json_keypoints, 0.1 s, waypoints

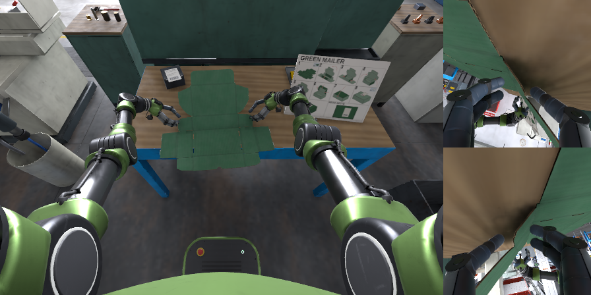R 760 -161 874, -13 73 -67, -99 -8 10, 39, tips 0 -29 146, 12 28 147, -12 28 147. L 724 232 875, -15 -80 -58, 98 -5 -18, 40, tips 0 29 145, 12 -28 147, -12 -28 146. Base. Head 0 58. Camera 105 0 1597, 53 0 -85, 0 -100 0
{"right": {"points": [775.7, -249.3, 954.2, 789.7, -158.9, 871.1, 730.9, -163.8, 877.1], "thumb": [0.0, -28.8, 145.7], "index": [11.5, 27.6, 146.7], "middle": [-11.5, 27.6, 146.7]}, "left": {"points": [742.3, 327.5, 944.8, 753.8, 230.3, 869.3, 695.2, 233.3, 880.0], "thumb": [0.0, 28.9, 145.3], "index": [11.5, -27.7, 146.6], "middle": [-11.5, -28.0, 146.4]}, "base": [0.0, 0.0, 0.000], "head": [0.000, 1.012]}

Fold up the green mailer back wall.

{"right": {"points": [773.9, -236.8, 941.0, 786.9, -146.6, 857.4, 728.0, -150.6, 865.1], "thumb": [0.0, -29.3, 145.8], "index": [11.5, 28.8, 146.5], "middle": [-11.5, 28.8, 146.5]}, "left": {"points": [741.3, 311.5, 932.8, 752.8, 214.9, 856.8, 695.9, 218.1, 866.2], "thumb": [0.0, 27.9, 145.3], "index": [11.5, -26.8, 146.6], "middle": [-11.5, -27.9, 146.7]}, "base": [-0.6, -0.2, 0.000], "head": [-0.018, 1.022]}
